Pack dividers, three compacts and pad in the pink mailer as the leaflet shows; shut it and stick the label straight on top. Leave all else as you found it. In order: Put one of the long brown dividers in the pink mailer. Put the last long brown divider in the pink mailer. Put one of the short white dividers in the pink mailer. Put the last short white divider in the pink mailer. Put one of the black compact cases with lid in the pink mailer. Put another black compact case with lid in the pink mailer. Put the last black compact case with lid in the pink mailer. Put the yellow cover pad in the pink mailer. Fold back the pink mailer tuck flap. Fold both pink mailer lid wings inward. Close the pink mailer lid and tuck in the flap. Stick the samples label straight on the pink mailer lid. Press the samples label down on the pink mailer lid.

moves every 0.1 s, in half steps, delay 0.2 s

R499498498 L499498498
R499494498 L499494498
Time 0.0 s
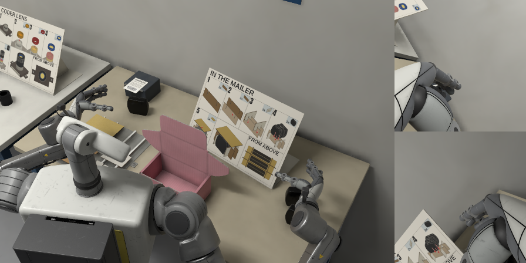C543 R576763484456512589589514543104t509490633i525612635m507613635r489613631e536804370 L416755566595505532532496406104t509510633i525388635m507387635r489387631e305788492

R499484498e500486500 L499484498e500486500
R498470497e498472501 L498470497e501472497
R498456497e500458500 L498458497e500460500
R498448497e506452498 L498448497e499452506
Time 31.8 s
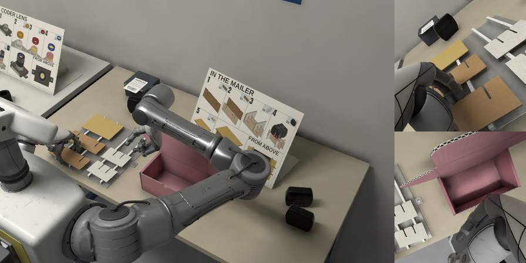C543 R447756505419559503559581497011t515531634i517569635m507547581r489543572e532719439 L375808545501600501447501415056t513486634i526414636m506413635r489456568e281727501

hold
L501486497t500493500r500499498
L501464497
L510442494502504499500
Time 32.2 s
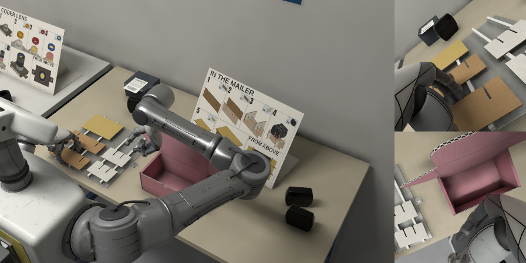C543 R447756505419559503559581497011t515531634i517569635m507547581r489543572e532719439 L375808545501600501447501415056t513486634i526414636m506414635r489456565e281727501

L525430484504512495500r500499499
L547430470508526490500
L569436456513538487500e505482511
L583442447515546483500e509504511
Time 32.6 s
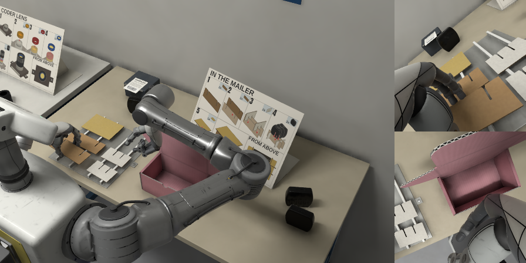C543 R447756505419559503559581497011t515531634i517569635m507547581r489543572e532719439 L379796544503600503442504419056t512487634i526414636m506414635r489455563e280720502

L589444446516550480500e514510515
L589446446513550480500e518518517
L590444447512550478500e525514524
L590446447510550475500
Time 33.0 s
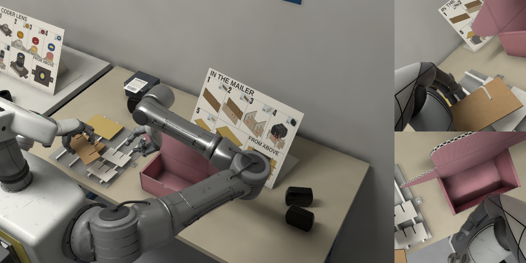C543 R447756505419559503559581497011t515531634i517569635m507547581r489543572e532719439 L396784534517598510420520443056t512487634i526414636m506414635r489455563e281718504

L590446447507550474500
L588446448505548475500
L585446451505548475500
L576454456503542479500
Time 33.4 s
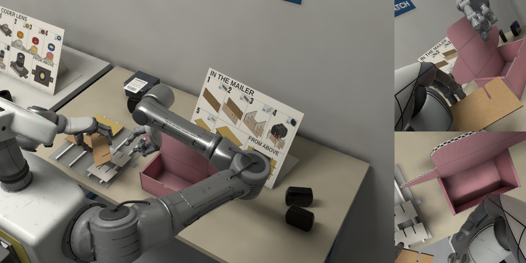C543 R447756505419559503559581497011t515531634i517569635m507547581r489543572e532719439 L415773523536593508410537476056t512487634i526414636m506414635r489455563e287721509

L559464467501534483500
L538476478501522487500
L517488489
hold
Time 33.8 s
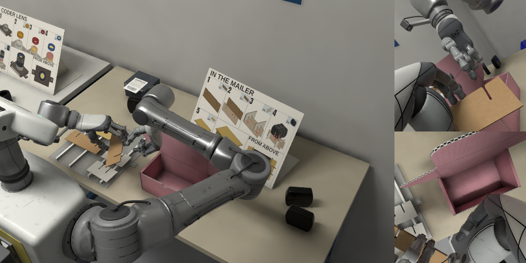C543 R447756505419559503559581497011t515531634i517569635m507547581r489543572e532719439 L430764516549587498413549501056t512487634i526414636m506414635r489455563e296721518

hold
hold
hold
hold
L502500496
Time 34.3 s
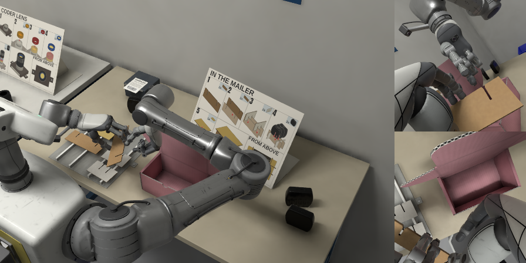C543 R446756505419559503559581497011t515531634i517569635m507547581r489543572e531719439 L431763515551586498414551503056t512487634i526414636m506414635r489455563e298721519

hold
hold
hold
R483510496504500500500
R465524497507502500500
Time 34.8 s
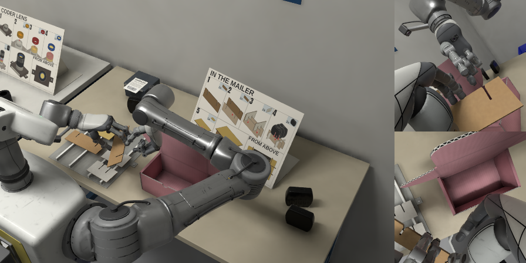C543 R447756505419559503559581497011t515531634i517569635m507547581r489543572e532719439 L431764515551586497414551503056t512487634i526414636m506414635r489455563e298721519

R458528498507502500500
R466522498
R483512499
hold
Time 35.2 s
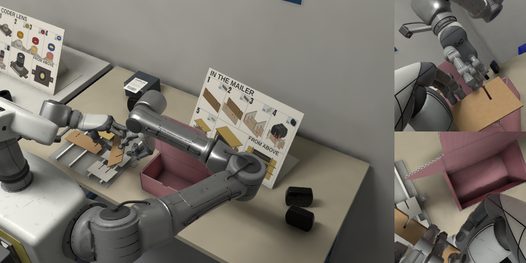C543 R440761505419559506559581500011t515531634i517569635m507547581r489543572e529723441 L431764515551586497414551503056t512487634i526414636m506414635r489455563e298721519

hold
hold
R500498496t500502500i499498500
Rt501505500i500495500
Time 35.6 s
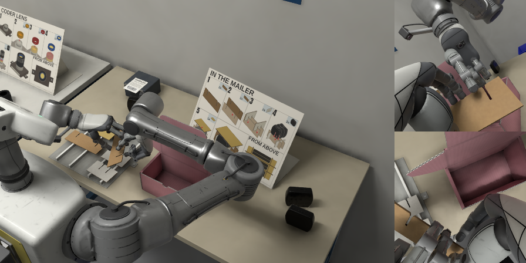C543 R439762505419559506559581500011t515531634i517569635m507547581r489543572e528724442 L431764515551586497414551503056t512487634i526414636m506414635r489455563e298721519

Rt501505500i500495500
Rt501504500i501494500
Rt501504500i501495500
Rt501504500i501495500
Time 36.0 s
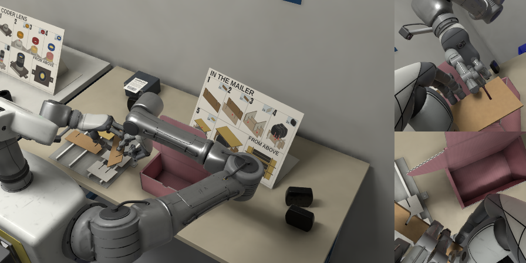C543 R438762505419559506559581500004t516536634i517564636m507547580r489543572e528724442 L431764515551586497414551503056t512487634i526414636m506414635r489455563e298721519

R501498497t501504500i501495500
Rt500504500i500495500
Rt501504500
Rt500501500
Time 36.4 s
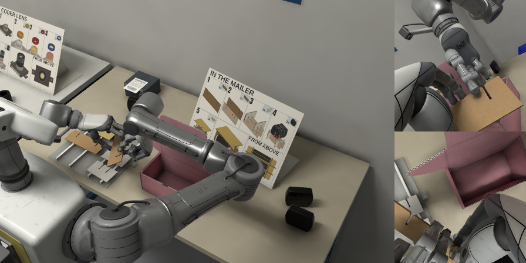C543 R439762505419559506559581500000t517541634i518559636m507547580r489543572e528724442 L431764515551586497414551503056t512487634i526415636m506414635r489455563e298721519

Rt500505498i501493497m500500499r500500499
Rt501509497i502489496m500500496r500500497
Rt501512496i502488496
Rt501511496i502489496m500500496r500500497 Lt501494500i499503500m500502500
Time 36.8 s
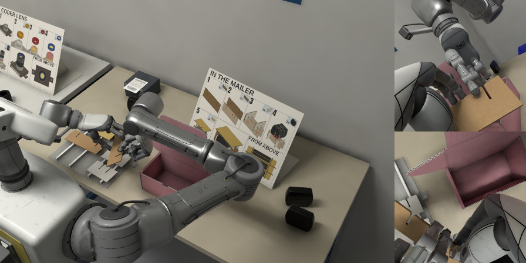C543 R439762505419559506559581500000t517541634i518557636m507547580r489543571e528724442 L431764515551586497414551503056t512487634i526415636m506414635r489455563e298721519

Rt501511496i502488495m500500497r500500497 Lt500498500i500501500m500501500
Rt501511496m500500497r500500497 Lt500501500i500499500m500499500
Rt501511497i502488496m500500497r500500497
Rt500511497m500500497r500501497 Lt500501500i500499500m500499500
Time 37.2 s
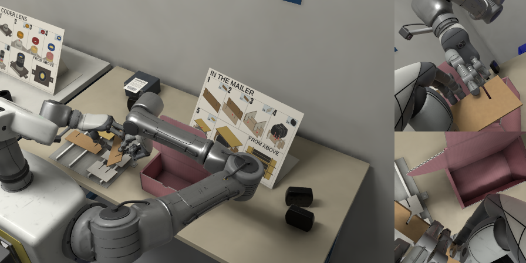C543 R439762505419559506559581500000t517542634i518556636m507547575r489544567e528724442 L431764515551586497414551503057t512487634i526414636m506413635r489455563e298721519

Rt500511496m500500497r500501497 Lt500501500i500499500m500499500
Rt500511496m500500497r500501497 Lt500503500i500497500m500497500
Rt500511496m500501497 Lt499506500i500492500m500493500r500501502
Rt500511496r500501498 Lt499504500r500501505
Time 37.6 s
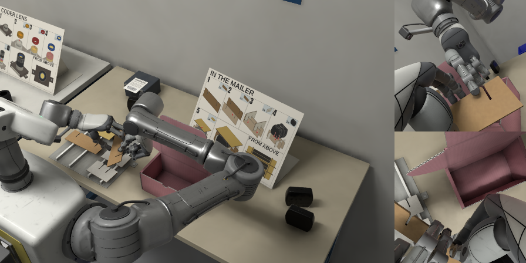C543 R439762505419559506559581500000t517542634i518556636m507547571r489545563e528724442 L431764515551586497414551503060t512489634i526413636m507412635r489455563e298721519

Rt500511496m500501498 Lr500501506
Rt500512496m500501499r500502499 Lr500501505
Rt501512496 Lr500501503
Rt500512496 L498494497r500500502
